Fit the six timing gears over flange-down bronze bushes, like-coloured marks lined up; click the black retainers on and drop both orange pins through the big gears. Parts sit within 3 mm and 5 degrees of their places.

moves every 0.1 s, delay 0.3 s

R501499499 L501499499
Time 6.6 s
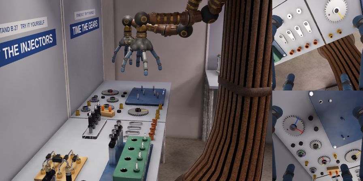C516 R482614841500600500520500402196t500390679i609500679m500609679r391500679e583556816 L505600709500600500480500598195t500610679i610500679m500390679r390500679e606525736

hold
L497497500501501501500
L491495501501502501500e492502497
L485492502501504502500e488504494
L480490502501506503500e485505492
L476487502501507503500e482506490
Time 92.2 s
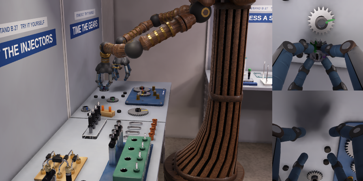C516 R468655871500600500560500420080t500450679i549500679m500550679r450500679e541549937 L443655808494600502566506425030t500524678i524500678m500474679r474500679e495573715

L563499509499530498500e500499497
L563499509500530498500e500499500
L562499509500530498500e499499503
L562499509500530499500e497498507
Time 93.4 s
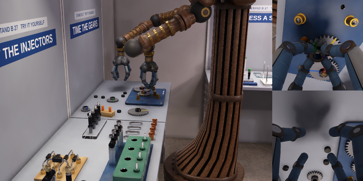C516 R468655871500600500560500420080t500450679i549500679m500550679r450500679e541549937 L523656820501600504439504421030t500524678i525500678m501474679r475500679e494572717

hold
hold
L500502500m498534478r533498479
L500507500500501500500
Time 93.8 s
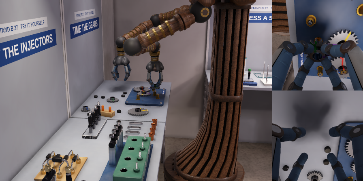C516 R468655871500600500560500420080t500450679i549500679m500550679r450500679e540549937 L531656822502600504426505433030t500524678i525500678m501474679r475500679e493571723

L501512499
L501515499
L500515499501500500500
L501514499
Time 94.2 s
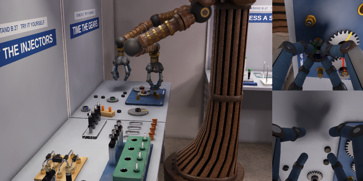C516 R468655871500600500560500420080t500450679i549500679m500550679r450500679e541549937 L531658822503600504425505434030t500524678i524500678m500474679r475500679e493571723

L501513499
L501510499
L501507499
L501505499
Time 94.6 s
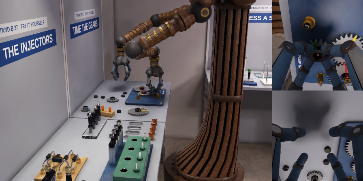C516 R468655871500600500560500420080t500450679i549500679m500550679r450500679e541549937 L531666822503600505425505434030t500524678i524500678m500474679r475500679e495575722

L501502499
hold
hold
L501500499t500489495i484499492m499519491r518499491
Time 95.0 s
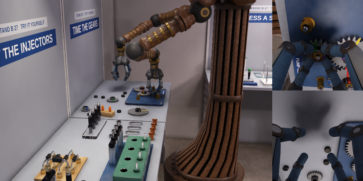C516 R468655871500600500560500420080t500450679i549500679m500550679r450500679e541549937 L531669822503600505425505434030t500524678i524500678m500474679r475500679e496577722

Lt500500499i499500500m500501500r501500500
Lt500501500i501500500m500499500r499500500
L501498499t500501500i501500500m500499500r499500500
L500492499t500501499i502500499m500498499r499500499
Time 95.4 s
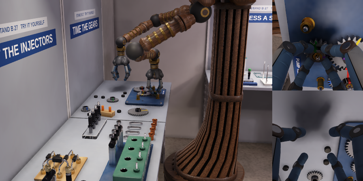C516 R468655871500600500560500420080t500450679i549500679m500550679r450500679e541549937 L531669822503600505425505434032t500525678i525500678m500474679r474500679e496577722

L499484498500499500500t500502499i502500499m500498499r498500499
L494473495500494500500t500510500i509500500m500491499r491500499
L487466491499487500500t500515501i514500501m500487500r486500500e495486486
L471475481499477499500t500518501i518500501m500483500r482500500e500490474
L457488474499468498500t500515500i516500500m500485500r485500500
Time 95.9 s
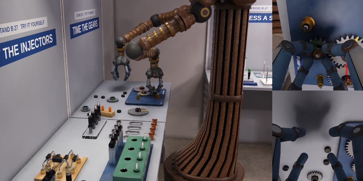C516 R468656871500600500560500420080t500450679i549500679m500550679r450500679e541549937 L531666822503600505425505434036t500527677i527500678m500471679r472500679e495576722

L450497470498464499500t500509500r490500500
R500498498 L450500469498463499500
R500499494 L450501470498463499500
R499500489 L450501470499463499500
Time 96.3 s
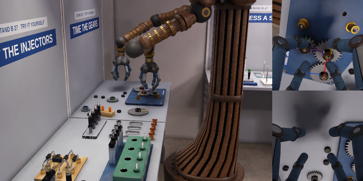C516 R468656871500600500560500420080t500450679i549500679m500550679r450500679e541549937 L519656815503600505451505413070t500545678i544500679m500455679r455500678e496572710

R497500478 L450501470499463500500e513505478
R494500468 L451501470498463500500e511504484
R493501462 L450501470498463500500e510505488
R493501459 L450501470499463500500e509506491
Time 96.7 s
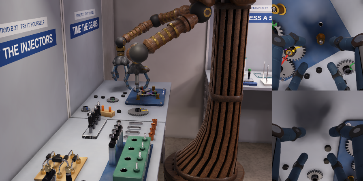C516 R467656869500600500560500420080t500450679i549500679m500550679r450500679e539550936 L496656802503600504506504400079t500549678i549500678m500450679r451500679e503576696

R492500458 L451501470499464501500e507506494
R492500458 L451500471498464501500e504505498
R493500458 L450500471498463501500e501504502
R493501458 L450500471499463501500e499503505
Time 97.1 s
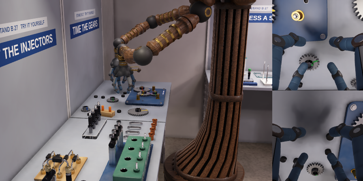C516 R464656853500600500560500420080t500450679i549500679m500550679r450500679e531552926 L473657788503600503560501420079t500549678i550500678m500450679r451500679e508578689

R492501458 L451500471499463501500e497502507
R492500459 L451500471499463501500e494500510
R492500459 L451500472499464501500e491497513
R493500460 L451500473499464501500e489495517
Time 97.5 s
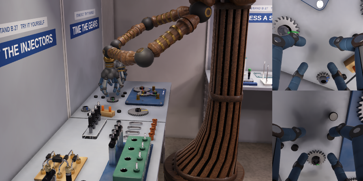C516 R460657835501600500560500420080t500450679i549500679m500550679r450500679e521554913 L451657775502600502594499465079t500549678i550500678m500450679r451500679e510580688

R494500462 L454500474498464501500e488494518
R494501467 L460500478498466502500e487494519
R496500476 L471499485499474502500e490495515
R498499486 L483498492499483502500
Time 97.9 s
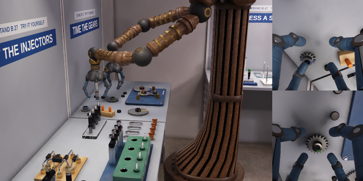C516 R456657816501600500560500420080t500450679i549500679m500550679r450500679e514556898 L429658762502600502598498521079t500549678i550500678m500450679r451500679e507579693

R500499495 L493498498499492502500
hold
hold
hold
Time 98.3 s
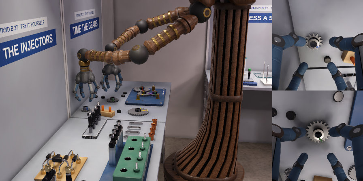C516 R453658805501600500560500420080t500450679i549500679m500550679r450500679e510557888 L415658754501600501581498559079t500549678i550500678m500450679r451500679e503577698

hold
hold
L502498501
R501498502 L502498502
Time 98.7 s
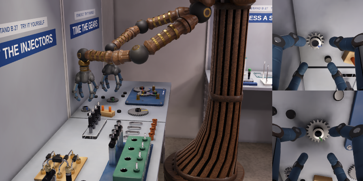C516 R453658805500600500560500420080t500450679i549500679m500550679r450500679e510557887 L414658754500600500580500560079t500549678i550500678m500450679r451500679e503577698

hold
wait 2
R502510501t500505500i494500500m500494500r505500500
R503521501t500511500i488500500m500489500r511500500
R503530501t500512500i488500500m500488500r512500500
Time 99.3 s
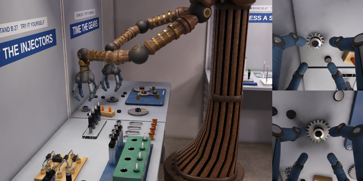C516 R453658805500600500560500420080t500450679i549500679m500550679r450500679e510557888 L415658754500600500580500560079t500549678i550500678m500450679r451500679e503577698

R502533501t500512500i487500500m500488500r512500500e503517488
R502528501t500512500i487500500m500488500r512500500e502513489
R501518501t500512500i487500500m500488500r512500500
R501508501t500511500i494500499m500488500r512500500
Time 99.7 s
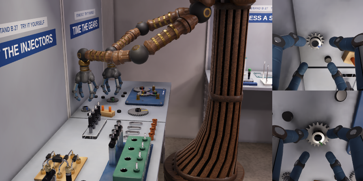C516 R454666805501600500560500420063t500459679i540500679m500541679r459500679e511562886 L414658754500600500580500560079t500549678i550500678m500450679r451500679e503577698

Rt500505500i493500499m500494500r506500500
Rt500504500i499500500m500499500r505500500
Rt500508495i486500493m500487493r512500493
Rt500516490i475500486m500476486r523500486
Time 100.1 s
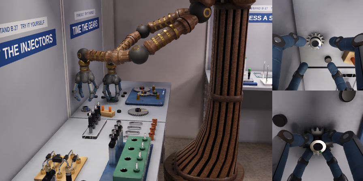C516 R454675805500600500560500420036t500473679i527500679m500528679r472500679e512566883 L414658754500600500580500560079t500549678i550500678m500450679r451500679e503577698

Rt500518489i472500484m500472484r526500484
Rt500518490i472500484m501472484r526500485
Rt500522487i467500479m501467479r532500480
R501498500t500523486i465500477m501465477r534500478
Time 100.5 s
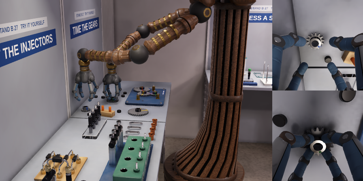C516 R454675805500600500560500420032t500476678i526500679m499526679r475500678e512566883 L414658754500600500580500560079t500549678i550500678m500450679r451500679e503577698

R501494500i465500478m501465478
R501488501500501501500
R501477501500507501500
R502468500500513500500
R507461501500523500500e498487509
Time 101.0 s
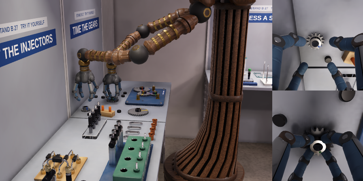C516 R454674805500600500560500420030t500476678i525499678m500526678r475500678e512566883 L414658754500600500580500560079t500549678i550500678m500450679r451500679e503577698

R514463501500532500500e500489512
R524473500499536500500e504498514
R534486500499538499500e509508516
R539493500500538499500e511514514
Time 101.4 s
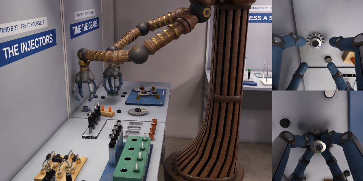C516 R456661805499600500536500407030t500476678i525499678m500526678r475500678e512561888 L414658754500600500580500560079t500549678i550500678m500450679r451500679e503577698

R540497500500537500500e513517513
R541499500500537500500e515520512
R541499500500538499500e516523510
R541498500500538499500e517524509
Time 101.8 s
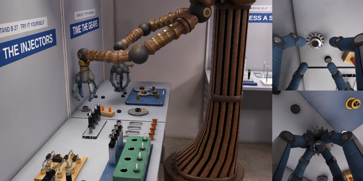C516 R470655805499600500479500402030t500476678i525499678m500526678r475500678e515563896 L415658754500600500580500560079t500549678i550500678m500450679r451500679e503577698

R540498500500538499500e518525508
R540499500500538499500e520526507
R540499500500537499500e522529505
R540498500500537500500e525530504
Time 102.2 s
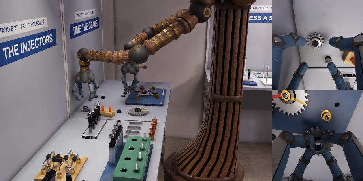C516 R488656805499600500429500430030t500476678i525499678m500526678r475500678e523573901 L414658754500600500580500560079t500549678i550500678m500450679r451500679e503577698

R541499500500538500500e527531502
R541499500500538499500e529532500
R541499500500537499500e531533498
R540498500500537500500e534533496
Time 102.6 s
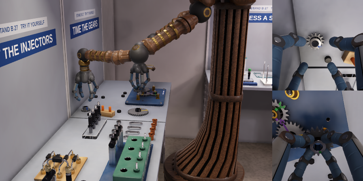C516 R505656804499600500402499480030t500476678i525499678m500526678r475500678e533586904 L414658754500600500580500560079t500549678i550500678m500450679r451500679e503577698

R539498500500537500500e533531495
R537499500500537500500e519516499
R533499500500535499500e503500504
R524498500500527499500e495492505
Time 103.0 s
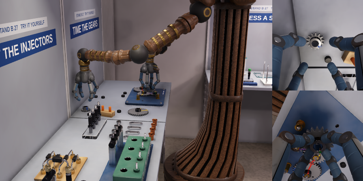C516 R522656804499600500407499537030t500476678i525499678m500526678r475500678e548600904 L414658754500600500580500560079t500549678i550500678m500450679r451500679e503577698

R515498500500518499500e493492504
R507498500500509500500e494495502
R503498501e497497501
hold
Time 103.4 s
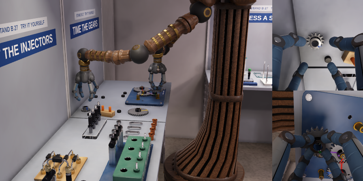C516 R535656804499600500433500574030t500476678i525499678m500526678r475500678e553604905 L414658754500600500580500560079t500549678i550500678m500450679r451500679e503577699

R501498501500499499500
hold
hold
R502502501500501500500 L500509501t500498500i498500500m500502500r502500500
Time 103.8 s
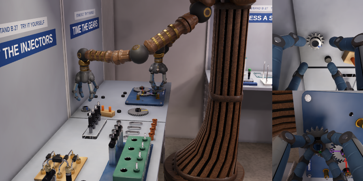C516 R536656804499600500437500578030t500476678i525499678m500526678r475500678e552602906 L414658754500600500580500560079t500549678i550500678m500450679r451500679e503577699

R502507501 L499519502t500493500i493500500m500508500r508500500
R502512501 L498528502t500489500i489500500m500512500r511500500
R501514501 L497531502t500489500i489500500m500512500r511500500
R501515501 L498527501t500489500i489500500m500512500r512500500
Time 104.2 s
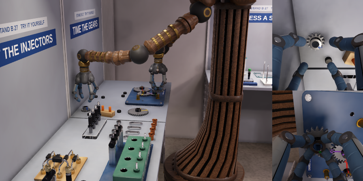C516 R536657804500600500437500578030t500476678i525499678m500526678r475500678e552602906 L414661754500600500580500560078t500548678i549500678m500451679r451500679e503578699

R501514501 L500518501t500489500i489500500m500512500r512500500e497502512
R501512500 L500507500t500489500i489500500m500512500r512500500
R501510500 Lt500490500i488500500m500511500r511500500
R501507500 Lt500499499i495500498m500505497r506499497
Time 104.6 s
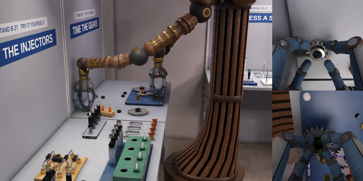C516 R536664804500600500437500578030t500476678i525499678m500526678r475500678e554604906 L413674755501600500580499560051t500535678i536500679m500465679r464500679e503581706

R501504501 Lt500490493i481500490m499519489r519500489
R501501501 Lt500486490i476500485m499525484r525500484
R501499500 Li474499486m500525486r527499485
Lt500486492i473498485m500525485
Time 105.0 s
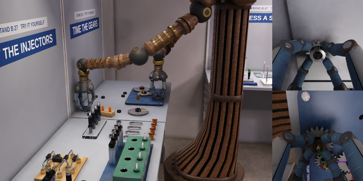C516 R536669804500600500437500578030t500476678i525499678m500526678r475500678e555604906 L412675755500600500580500560040t500528679i533501681m501469680r468501681e503581706

Lt500487493r529499484
R501499500t500518490i473501485m501474485r526500485 L502498500t500486493i471499484m500521488r530499484
R501500500t500506497i490500496m500490496r509500496 L502492501t500485492i470499483m500521487r531499482
Rt500499500i501500500m500501500r499500500 L501482501500501500500m500522487r532499482
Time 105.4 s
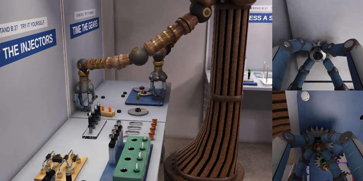C516 R536670804500600500437500578030t500476678i525499678m500526678r475500678e556605906 L413675755500600500580500560031t500527676i533501679m500476676r467501680e503581706

Rt500499500i501500500m500501500r499500500 L501465501500504500500t500484491i468499482m500523486r533499481
R501498501t500498500i502500500m500502500r499500500e496497500 L506453504500508500500t500483490i467499480m500524485r534499480e495485487
R501492501i502500500m500502500r498500500 L522459518500515500500t500482490i466499480m500525484r535499479e499490485
R501483502t500495499i506500499m500505499r495500499 L538474532500520500500i465499479m500526483r536499478e503499490
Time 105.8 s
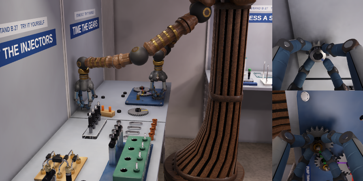C516 R536670804500600500437500578033t500474678i526499679m500527679r474500679e556605906 L413670755500600500581500559031t500526676i533501679m500476676r467501680e503581705

R499472508500497500500t500488500i511500500m500511500r487500500 L548488540500523499500t500481489i464499478m500527483r537500477e506506496
R496464518500492500500t500483500i516501500m500516500r483500500 L550495541500524499500i463499477m500528482r538500476e505508501
R491474536500485500500t500483501i517501501m500517501r483500501 L550499543500524499500t500480488i462499476m500529481r539500476e503508504
R486488553501480500500 L549499543500524499500e500506507
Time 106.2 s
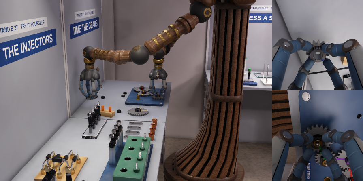C516 R536664805500600500437500577040t500471678i530499678m500530678r470500678e554604907 L424656765499600500593501537031t500526676i533501679m500476676r467500680e504578697

R485496561501478500500 L550499543500524499500e499504510
R485499561500477500500 L551498543500524499500e497503513
R485500560500477499500 L551498542500524499500e495503516
R485499559501478499500 L550499541500524499500e494502519
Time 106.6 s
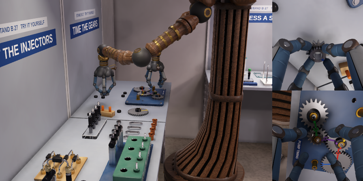C516 R531655822499600500420499560076t500452679i547500679m500548679r453500679e553591921 L445656783499600500600501501030t500526676i533500679m500476676r467501680e506581697

R484499559501478500500 L549499541501524499500e493501522
R484499559500477500500 L549499541501524499500e492501525
R484499558500477500500 L549498541500524499500e492500528
R485499558500477500500 L549498541500524499500e491499532
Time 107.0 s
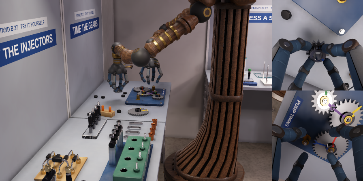C516 R524655849500600500404500528078t500452679i549500679m500549679r452500679e560570942 L467656801499600500594501465030t500526676i533500679m500476676r467501680e505583703

R485499559501477500500 L549499541500524500500e492499534
R484498558501478500500 L549498540501523500500e493499537
R484498558500478500500 L549498539501523499500e494498539
R485499557500477500500 L549498539500524499500e495497543
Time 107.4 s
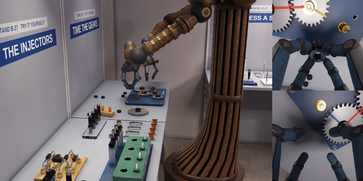C516 R517655875500600500400500493078t500452679i549500679m500549679r452500679e570550955 L488656820500600500575500433030t500526676i533500679m500476676r467501680e501583715

R486499554501477500500 L549498540500524500500e496496546
R488498547501479500500 L549498540501523500500e499496547
R491498533501484501500 L545498537501523499500e501496545
R495498519501489501500 L540498532501522499500e502495542
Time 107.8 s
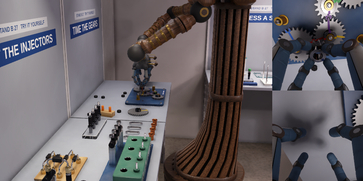C516 R509655901500600500408500460078t500452679i549500679m500549679r452500679e577535961 L510655838500600499546499411030t500526676i533500679m500476676r467501680e498582732

R498499508 L529498522501517500500e502495531
R500499501500498500500 L518498513501511500500
L508498505501505500500
hold
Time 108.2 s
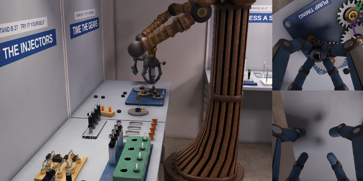C516 R505655915500600500419500441078t500451679i549500679m500549679r452500679e580528962 L528656854500600500513500401030t500526676i533500679m500476676r467501680e498580753

hold
hold
hold
hold
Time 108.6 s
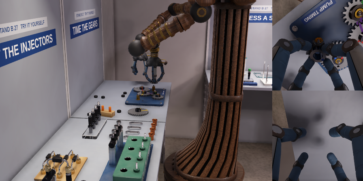C516 R505655915500600500420500440078t500452679i549500679m500549679r452500679e580528962 L531656857500600500506500400030t500526676i533500679m500476676r467501680e499579758

R502499498 L500498498
R502499497 L500498497
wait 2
L501499499
hold
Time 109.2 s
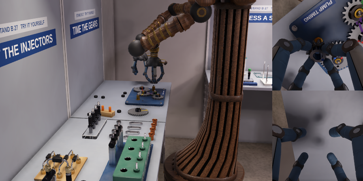C516 R506655915500600500420500440078t500451679i549500679m500549679r452500679e580528962 L531655856500600500507500400030t500526676i533500679m500476676r467501680e499579757

L501501499
L501505498
L501510497
L500514498
L501516499
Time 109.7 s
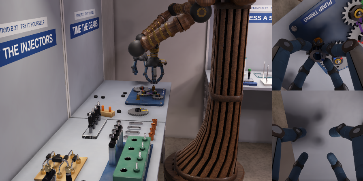C516 R506655914500600500420500440078t500451679i549500679m500549679r452500679e580528962 L531656856500600500507500400030t500526676i533500679m500476676r467501680e499579757

L501515499
L501513499
L501512498e502502502
L501509499
